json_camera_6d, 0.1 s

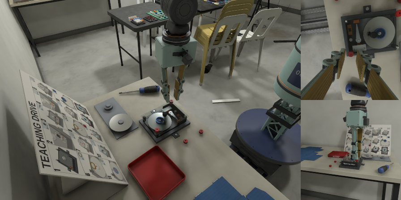R 89 -21 737, 3 74 68, -95 22 -21, 31. Base. Camera 1360, -3 -73 -68
{"arm": {"position": [0.089, -0.021, 0.737], "rotation": [0.300, 0.639, -0.708, -0.954, 0.221, -0.205], "gripper": 0.031}, "base": [0.000, 0.000, 0.000]}

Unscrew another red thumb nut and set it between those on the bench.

{"arm": {"position": [0.089, -0.022, 0.738], "rotation": [0.297, 0.645, -0.703, -0.954, 0.219, -0.203], "gripper": 0.031}, "base": [0.000, 0.000, 0.000]}
